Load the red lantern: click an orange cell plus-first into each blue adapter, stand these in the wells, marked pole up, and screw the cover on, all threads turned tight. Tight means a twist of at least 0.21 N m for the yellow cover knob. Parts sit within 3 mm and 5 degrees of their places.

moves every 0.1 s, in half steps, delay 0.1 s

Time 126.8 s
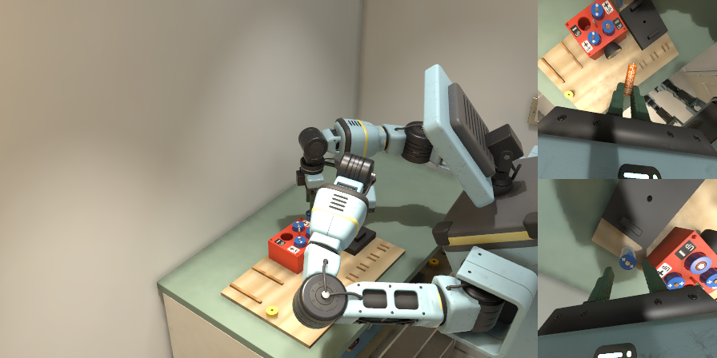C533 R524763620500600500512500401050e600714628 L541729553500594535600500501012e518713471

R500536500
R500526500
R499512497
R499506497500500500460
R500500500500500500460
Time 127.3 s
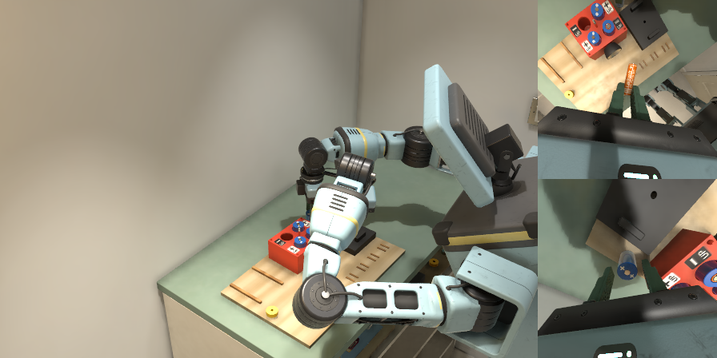C533 R524771619500600500512500401050e600718629 L541729553500594535600500501012e518713471

R500500500500500500460
R500500500500500500490
R500500500500500500490
R500500500500500500490
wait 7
R500498500
R500490500
R501478498
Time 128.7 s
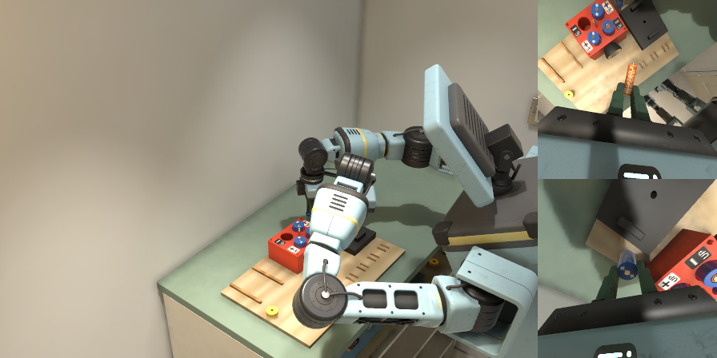C533 R524771619500600500512500401032e600718629 L541729553500594535600500501012e518713471

R500460496496500500500e500474496
R502446492489500498500
R506440482478502498500
R510444471464502497500
R514452462454502496500
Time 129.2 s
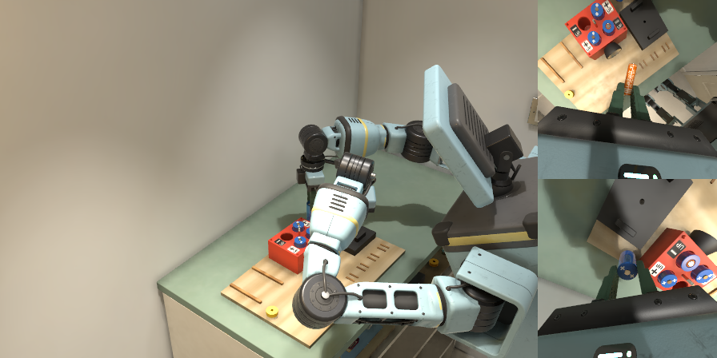C533 R524759617501600491512491401032e600713628 L541729553500594535600500501012e518713471

R516458454445502495500
R517462447439504494500
R519462448439504494500
R519462448439504494500
R518460446439502494500e514540520
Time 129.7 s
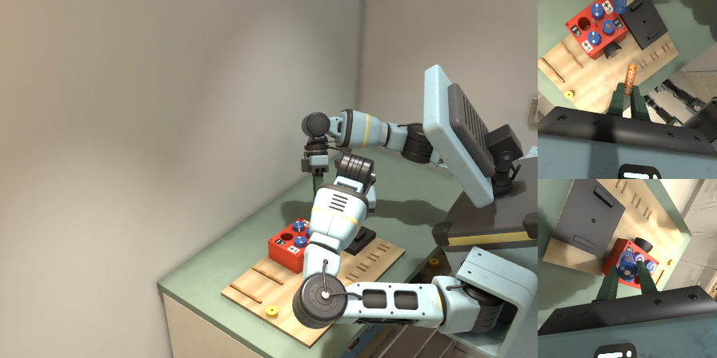C533 R529747604503583444508444418032e602718632 L541729553500594535600500501012e518713471

R517462447440502495500e517544522
R517460447439504497500
R518462450438504496500
R518460450439502494500
R517464452445502495500
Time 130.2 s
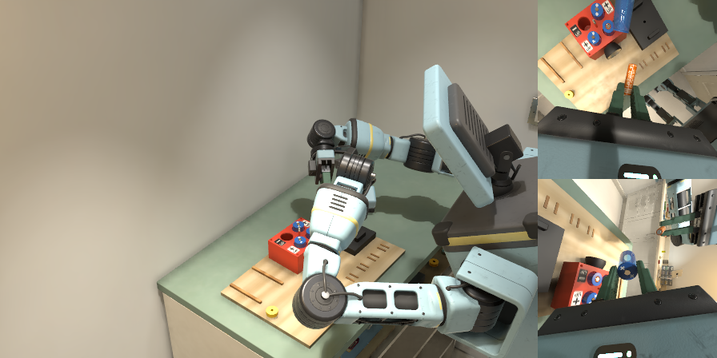C533 R533736590503539408503408461032e606732638 L541729553500594535600500501012e518713471

R515468455453502498500e514574492
R510476467466502498500e510560487
R506484478479502497500
R503492488489500498500
hold
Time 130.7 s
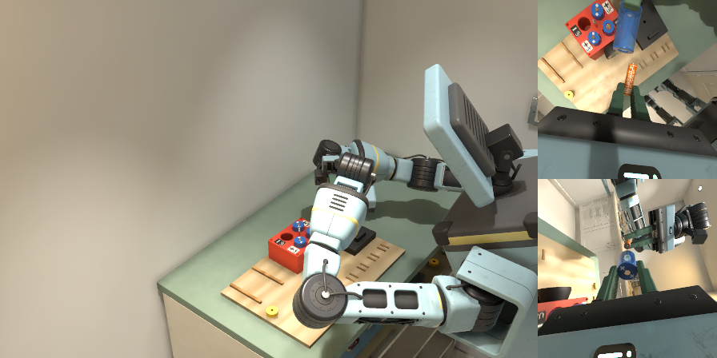C533 R536729580501502400500400498032e610748637 L541729553500594535600500501012e518713471

hold
hold
hold
L492500502
L486500504502500501500
L480500507504498500500
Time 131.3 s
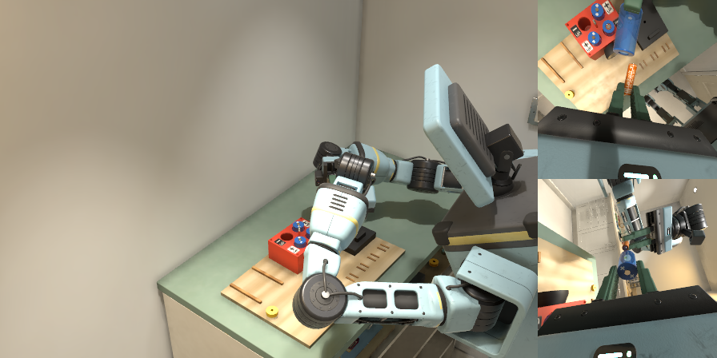C533 R537728579501500400500400500032e610748636 L540729553500594535600500501012e518713471

L479500508504498500500
L487500511
L495498513
L499498513
L498500511
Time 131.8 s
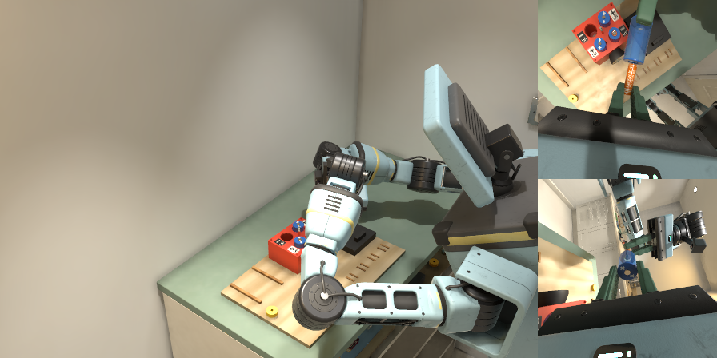C533 R537728579501500400500400500032e610748636 L536729556499593537600500502012e518714471

L500500507
L501500505
hold
hold
hold
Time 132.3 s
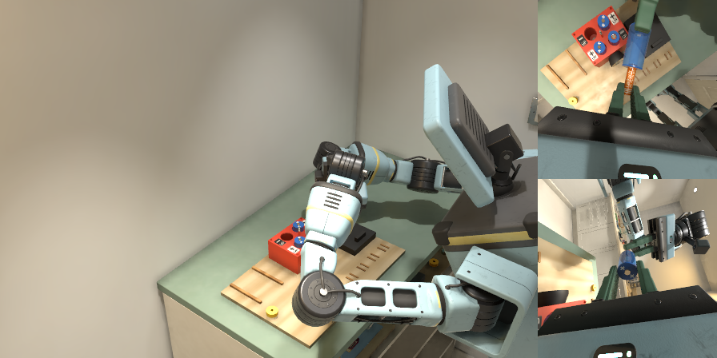C533 R537728579501500400500400500032e610748636 L536729558499593537600500502012e517714473

L499500506
L499500513
L499500518
L499500518500498500516
hold
L501500503
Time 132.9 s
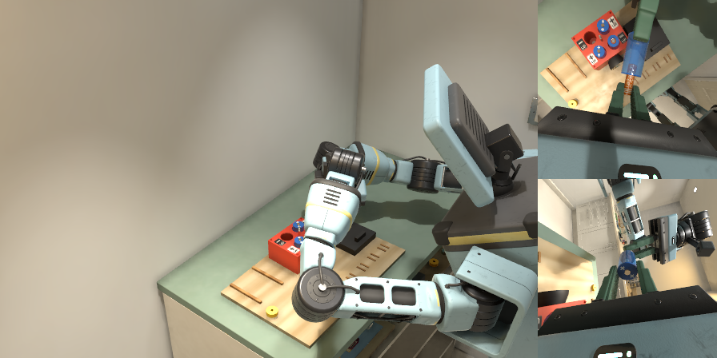C533 R537728579501500400500400500032e609748636 L536729561499593537600500502019e517714476

hold
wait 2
L501498498
L501498491
L501496482502502501500
R502500501 L500494477507504504500
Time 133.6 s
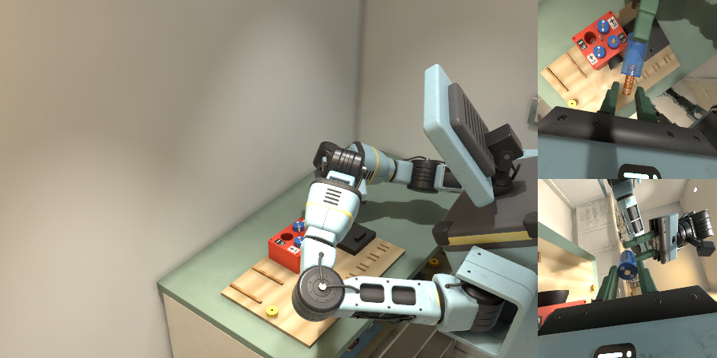C533 R537728579501500400500400500032e610748636 L536729560499593537600500503028e517713476

R501500503 L498492476515506509471
R499500509 L498496487528512519500
R498500511 L499500502542518527500
R500498512 L501502510549522531500
R500498512 L500500512552522533500
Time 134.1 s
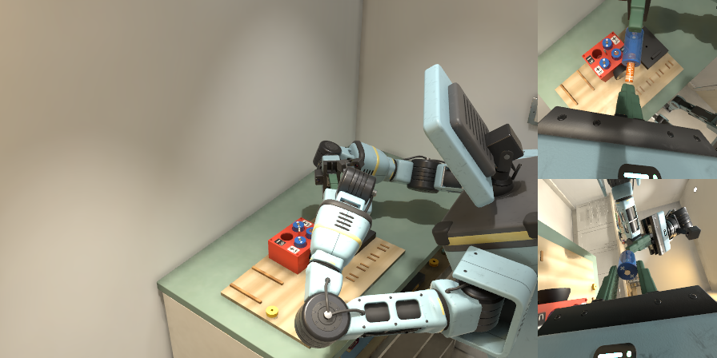C533 R537729581501500400500400500032e610748636 L536728557490579560598517494000e518718463

R499500513 L499500513552522533500
R499500513 L499500513552522533500e536544416
R499500513 L499498513552522533500
R499500513 L500498512552522533500
R500500512 L500500512553522532500
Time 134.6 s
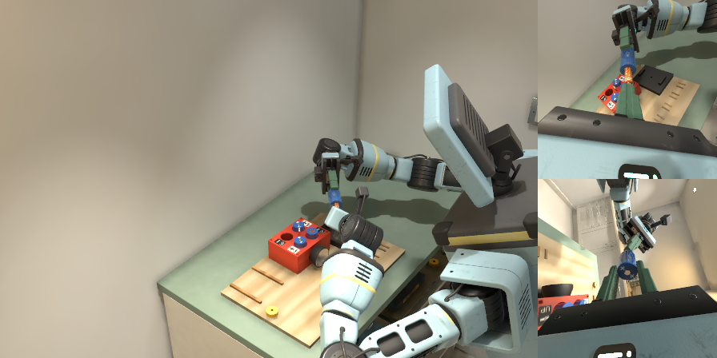C533 R536728585501500400500400500032e610747637 L536728561486537592585552492000e526731442

R499500509 L498500511550522530500
R499500506 L499500509539516525500
R500500504 L501500505527510518500
L501500503514506508500
hold
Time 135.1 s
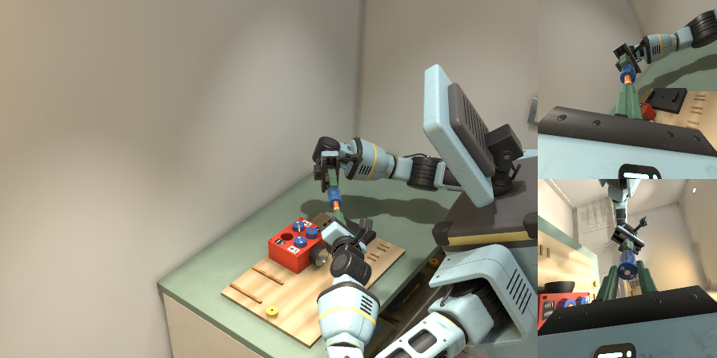C533 R536728587501500400500400500032e610747637 L536728563497501600571571502000e533741433

hold
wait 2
L500500507
L501498514
L499498521
L499500525500502500500
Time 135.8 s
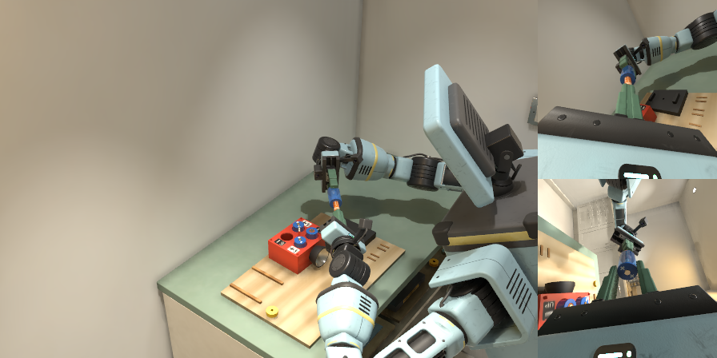C533 R536728587501500400500400500032e610747637 L536727564497500600571571502000e532743435

L500500528
L502500529
L502500529e485512533
L500500528e486510531
L502500529e487512534
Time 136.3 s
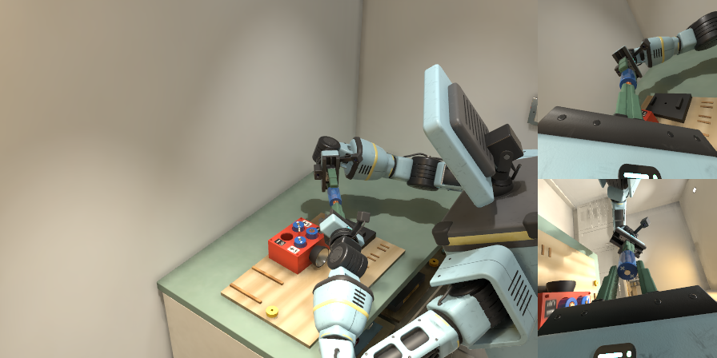C533 R536729588501500400500400500032e610747637 L536727571498500600571571502000e529746442

L500500528e488512532
L500500519e492508521
L500502512e496506514
L502500508e497504510
L501500505e498502508
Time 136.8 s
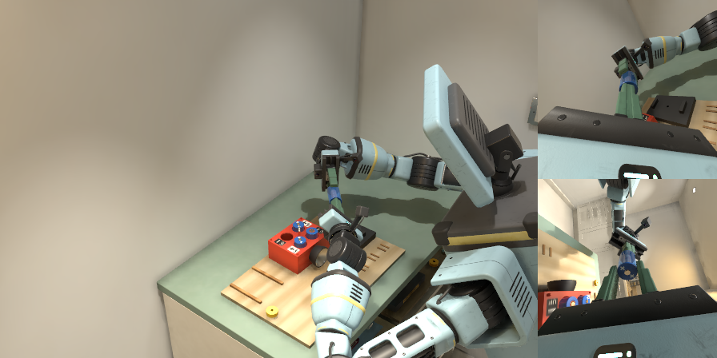C533 R536729589501500400500400500032e610746638 L536727576498500600571571502000e527748448

L503500499e501500498
L502500492e503496490
L502502485e506494482
L501502482500500500500e508492479
L500500488
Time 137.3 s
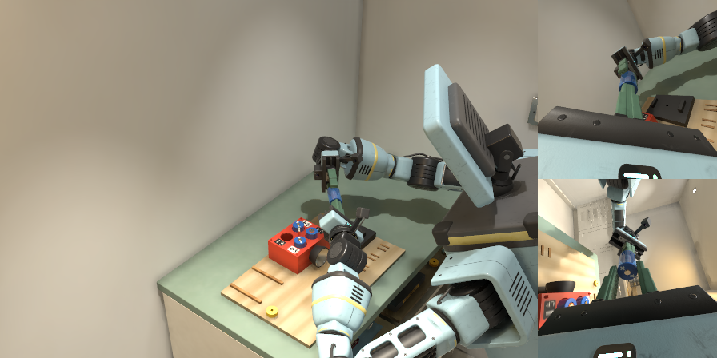C533 R536728587502500400500400500032e610747637 L536727574498500600571571502000e528747445

hold
hold
hold
hold
L501498503500500500540
L500498504500500500540
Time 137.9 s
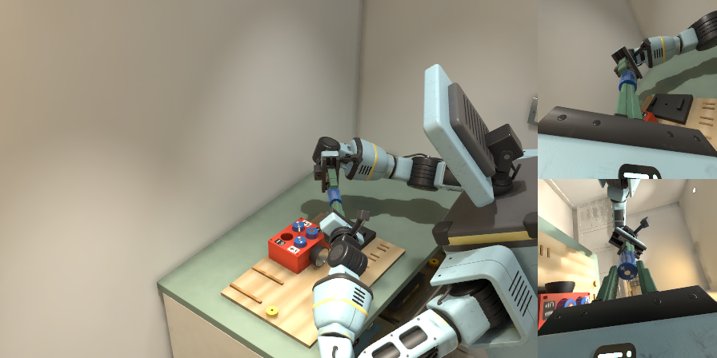C533 R536728587501500400500400500032e610747637 L536727572498500600571571502000e528747444

L500498504500500500540
L499500502500500500531
L499500502
L500500504
L501500514
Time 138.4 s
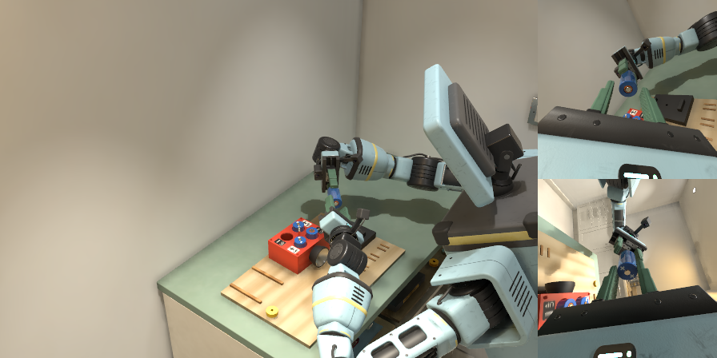C533 R536728587501500400500400500032e610747637 L536727573498500600571571502045e528747445

L499500521500500500460
R500500500 L500500519500500500460
L500500512500500500464
hold
hold
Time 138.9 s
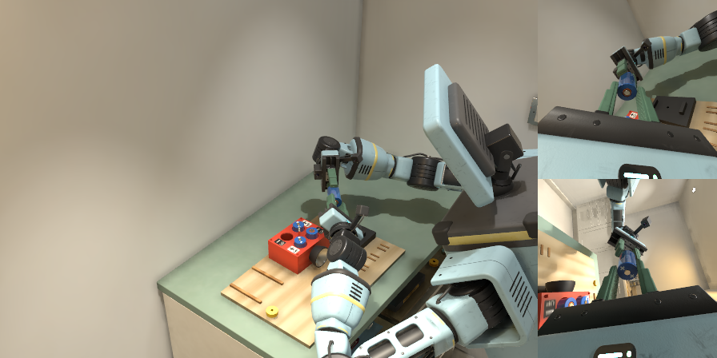C533 R536728588501500400500400500032e610747637 L536727577498500600571571502032e526749449

hold
R501500494500500500514
hold
hold
hold
hold
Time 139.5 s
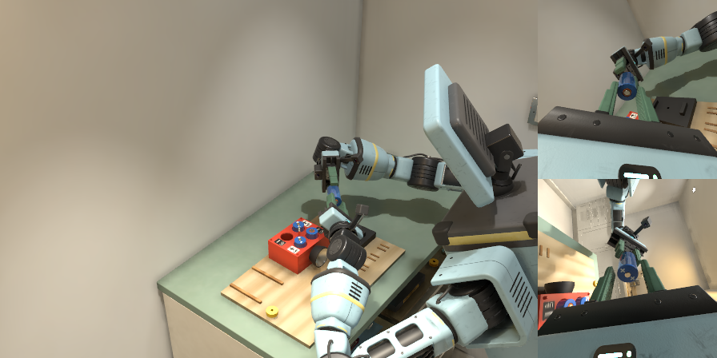C533 R536728587501500400500400500046e610747637 L536727577498500600571571502031e526749450

R500500504 L500500496
R499502509502500501500 L500500493
R502504515507498504500 L496502486494502503500
R506510522513494505500 L491504483486506504500
R511516521519490507500 L485506491478508506500
R514520515526488511500 L479508499472508509500e488430497
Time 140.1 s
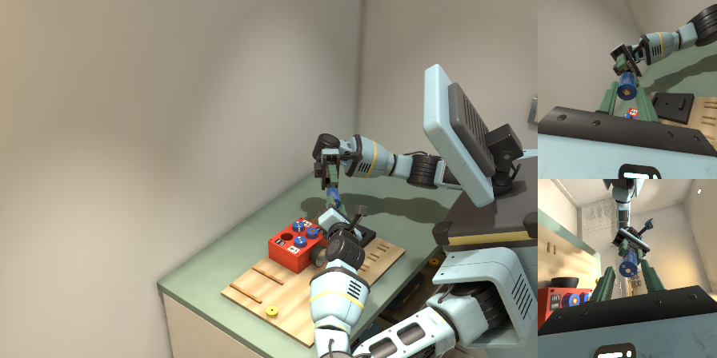C533 R537729590503505400502400495046e609745638 L535728575500504600570572497031e526743446

R516524512530486516500 L476508505468510511500e487440511
R521530512534484518500 L474510508462514513500
R523534512536484517500 L472510509460516513500
R525538513543482518500 L471510513454516515500
R529542510548480521488 L466512517449518516500
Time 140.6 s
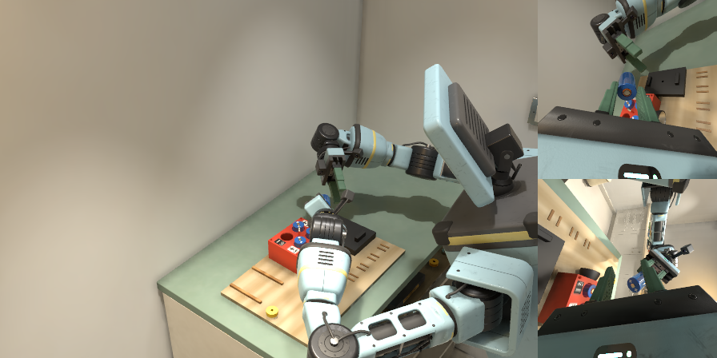C533 R541736594513531406516406471046e609737639 L529730576507532595561574471031e522727450

R530544508548478524500e514474520 L464512518446518517500
R528544507550476525500e514472520 L464512518446518517500
R528544507551476523500 L464510518447518520500
R526542506551478523500 L462510517447518520500
R524540507548478524500 L461512519445518518500
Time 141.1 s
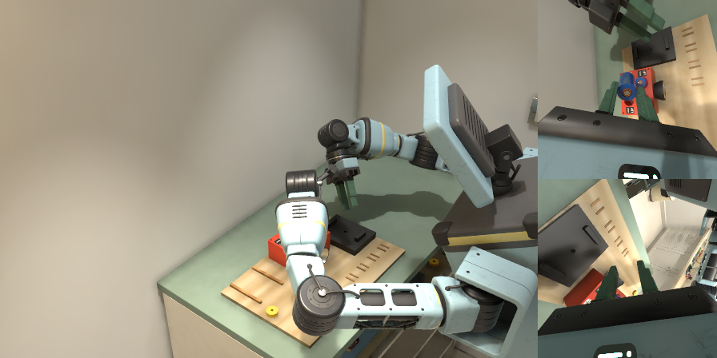C533 R550749596518575437545436437034e612731644 L519733581513576563539554426031e517715474

R522542506550478522500 L461514519445518518500
R521542508550478522500e512468512 L459518518447516520500
R519542507548478524500e513460513 L459524518449516519500
R517538507542482520500e508472507 L465534516458514517500
R513536505533486515500e506490506 L471546513470510512500
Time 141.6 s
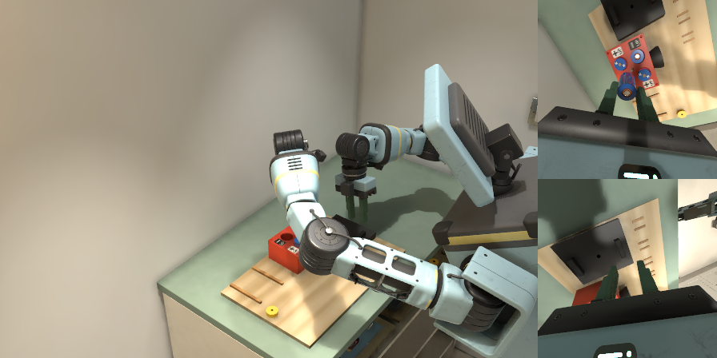C533 R556760598508598482569481430034e615724647 L508738586506598517518516403031e523703505

R507524504522490511500 L479542508482506508500
R503512502511494504500 L489534503491502504500
R503504499505498503500 L496520500
hold
hold
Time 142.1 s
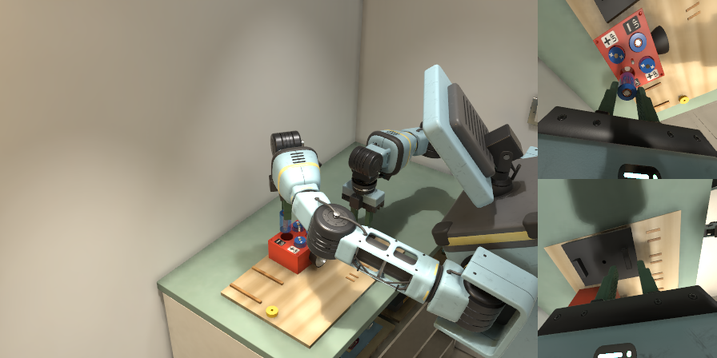C533 R558766599500600501575500434034e616722648 L504747588501600500512500401031e527705516

hold
hold
R500510500 L502510501
R499520502 L503518502501500498500
R499534502 L502526501
R499542502 L503528499499500497500
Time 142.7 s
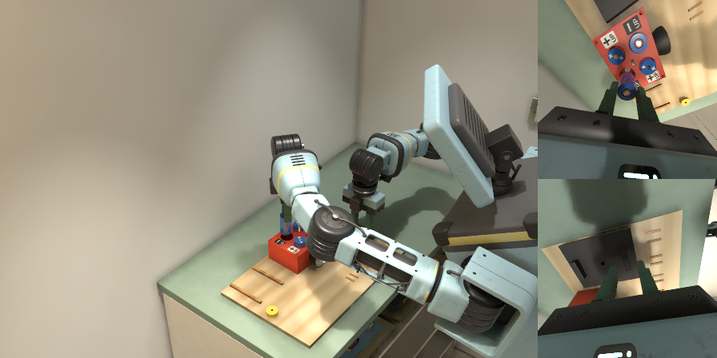C533 R558768599500600501575500434034e616724648 L504749588501600501512500401031e527706516

R500540500 L503532499
R500528500 L500532500
R500516500 L500534500
R500506500500500500466 L500538500
L499534502
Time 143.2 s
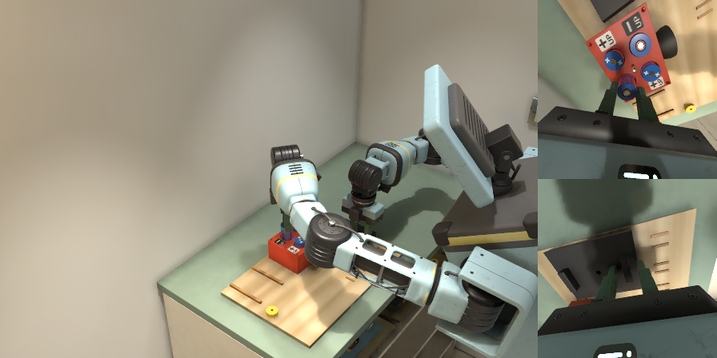C533 R558777599500600500575500434034e616728648 L504757588502600500512500401031e525711515

L500526500
L500516500
R499500502 L500508500500500500511
L499506502
hold
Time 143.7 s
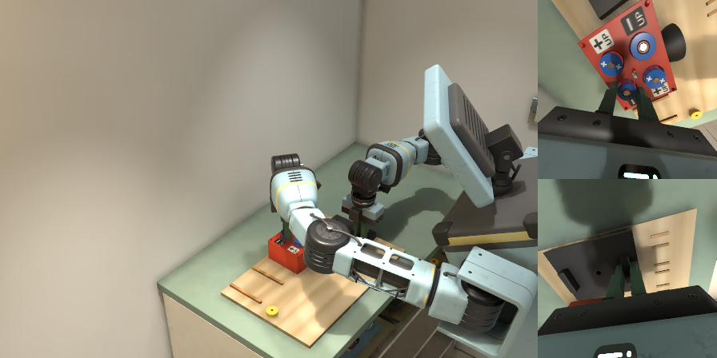C533 R558777599500600500575500434011e616729648 L505764588502600500512500401031e525714515

hold
hold
R500494500 L502496501
R501484498 L500490500
R501462498 L501472498
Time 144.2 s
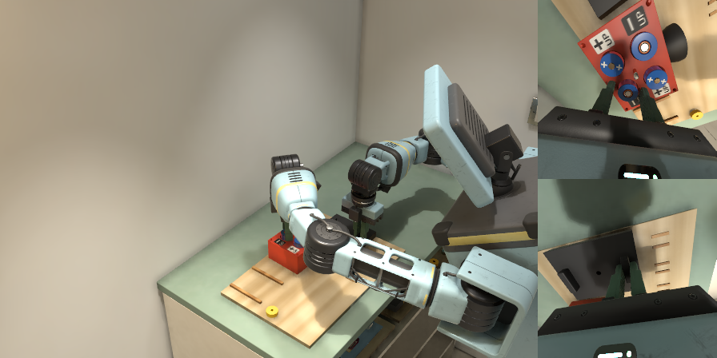C533 R558776599500600500575500434011e616728648 L505764588502600500512500401042e525714515

R500444500 L500456493500498500500e503468495
R498426499500496500500 L495460476500492500500e495474476
R495420497500490500500 L492476455500482500503e483488458
R489426496501478498500e491450488 L485494428500472500500e473494424
R482438494501466498500e488440481 L479506406500464500500
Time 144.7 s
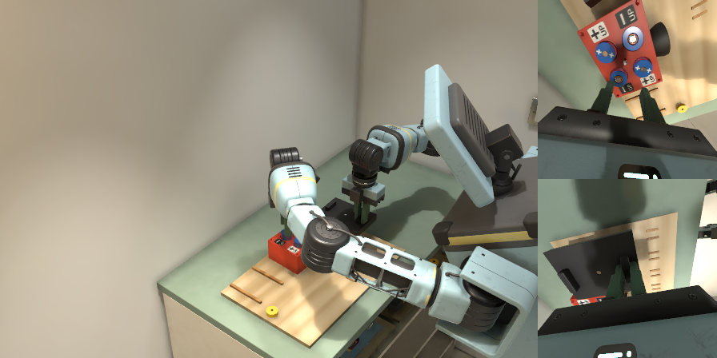C533 R557759599500600500579500438011e615720647 L503756581502600500521500402045e524709510

R475454492500454500500e485450477 L476516391500458500500
R468470491502446501500 L476524384499454502500
R465480493502442501500 L476530384499454502500
R463486492500440500500 L477540386498454499500
R463484492500440500500 L477542393500458500500
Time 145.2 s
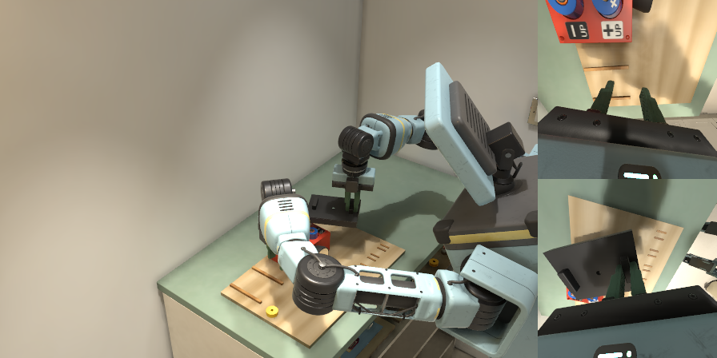C533 R549749597501600500598499482011e610711641 L497762551500600501559500419045e518710480

R462486489502440501500e478480471 L481544403500462500500
R462490489502440501500e482474468 L486538422500472500500
R461492491502440501500e478484466 L489530444498482499500
R460494493500440500500e476494465 L493516473500490500500
R460500493500442500500e474498461 L497510489
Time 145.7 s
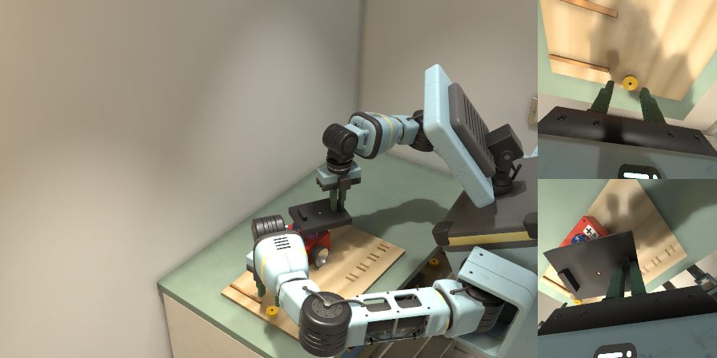C533 R540746594501600501595499533011e604707632 L492771531500600501578500438045e520717459

R461504491502446501500
R467508490502454501500
R476506493500468500500
R485508498500480500500
R491504499499490502500
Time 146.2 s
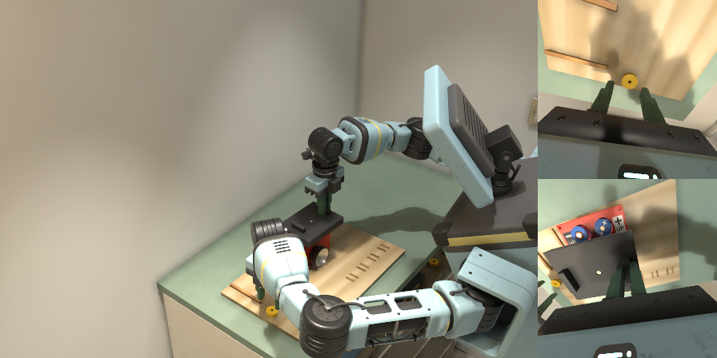C533 R530748592501600501569498572011e598708623 L492772529500600501579500439045e520718458

hold
hold
hold
hold
R494502506 L504510500500496500500
R485506514 L506522501500492500500
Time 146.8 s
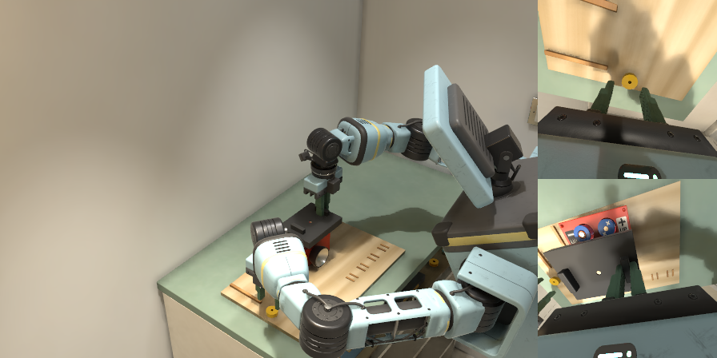C533 R529748592501600501568499574011e598708622 L492772529500600501579500439045e520718458

R473512521497502501500 L506534501500492500500
R468516527496502502500 L504540500
R475520522 L503534499500498500500e500504500
R485522514 L500520500
R492522505 L500508500
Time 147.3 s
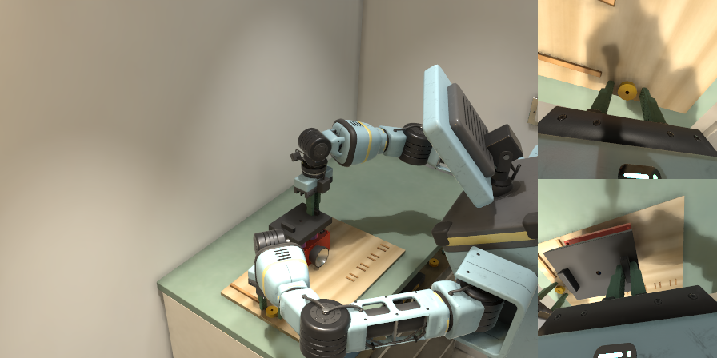C533 R523752598500600499568501573011e596710620 L493781529500600500582500443045e520720457

R497524501 L500504500500500500460
R500520500 L500500500500500500460
R502518501 L500500500500500500460
R500516500
R500514500
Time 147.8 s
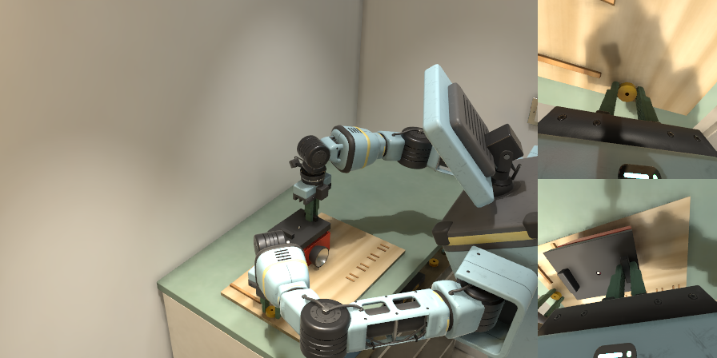C533 R523758599500600499568501573011e596713620 L493782529500600500582500443030e520720458

R500512500
R500510500
hold
L500498500
L500492500
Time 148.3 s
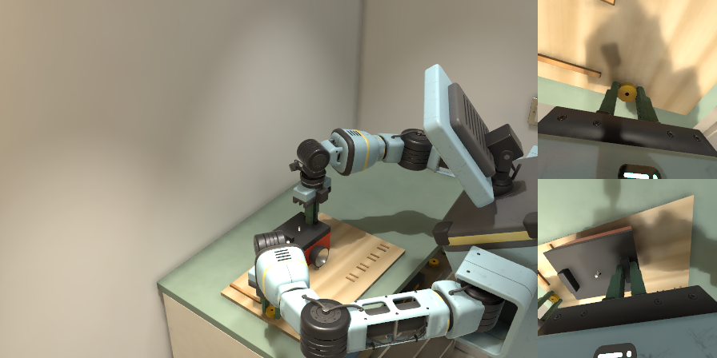C533 R523760599500600499568501573011e596715620 L493782529500600500582500443030e520720458

L500484500
L500482500
L500484500
L500490500
hold
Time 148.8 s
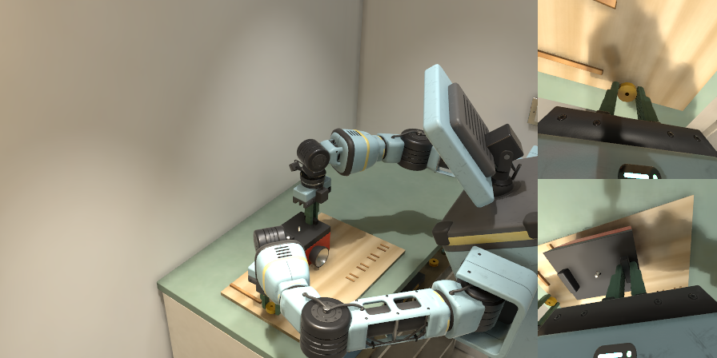C533 R523760599500600499568501573011e596715620 L493778529500600500582500443030e520719457

hold
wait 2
R500502500499500502519 L501498505500494500500
L504496509500486500500
L506490517500474500500
L507484523500462500500
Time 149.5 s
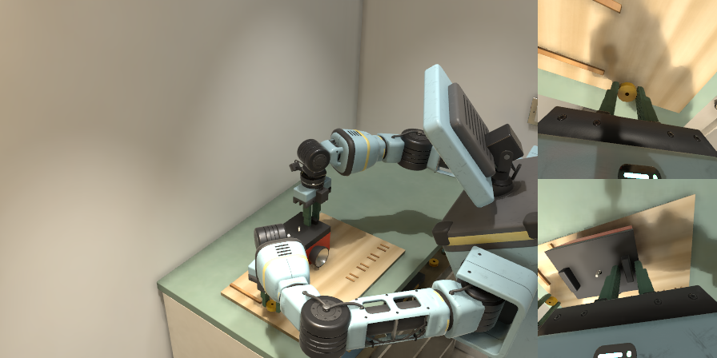C533 R523760598499600499568501573030e596715621 L494777531500600500586500449030e520719458

R499496502 L510480529500450500500
R501486503 L512476535500444500500
R502466501500500500500 L511474537500442500500
R508450502e503468499 L512474535501442503500
R522450511e514468520 L513476533501442503500e498482527
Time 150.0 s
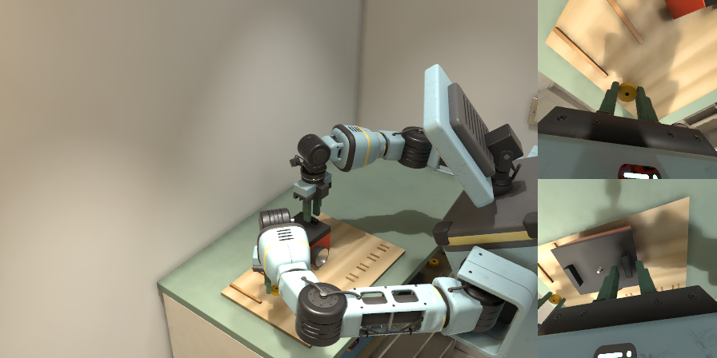C533 R523755599499600498568502573030e596713621 L497771540500600500600500497030e518717465

R542458523e531476546 L512476535500442500500e497476533
R565462536 L511474537500442500500
R584466547 L512478535500440500500
R594468553 L512474535502440501500
R597472555e579482582 L512474535502442501500e500494516
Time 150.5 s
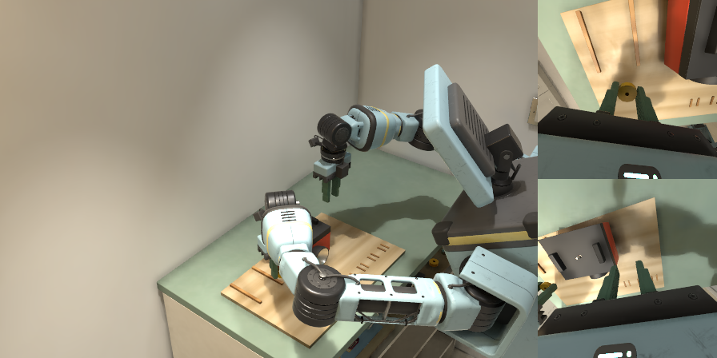C533 R536745606499600499568502573030e606708635 L500765548500600500589500545030e518712474

R592480550e579474567 L512476535500442500500e501484533
R576484540e569480552 L511478537500442500500e505474538
R553490529 L511476537500442500500e504480537
R531494518 L512478535500440500500e504486537
R514498508 L512480535502440501500e505484535
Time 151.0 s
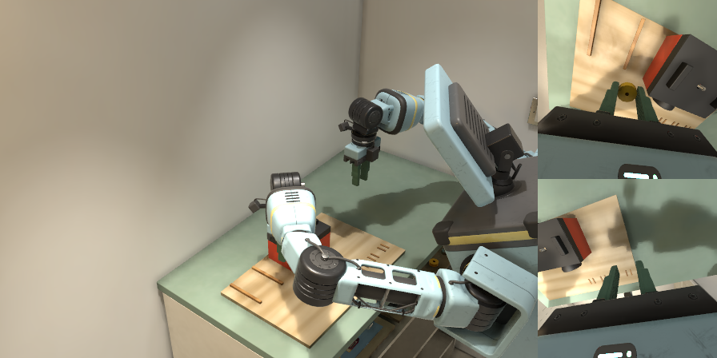C533 R559740618499600499568502573030e625703651 L503758559500600500547500588030e518707483

L511478537502442501500
L513476538502442501500
L513480538500442500500
L513482538500442500500
L513482538500440500500
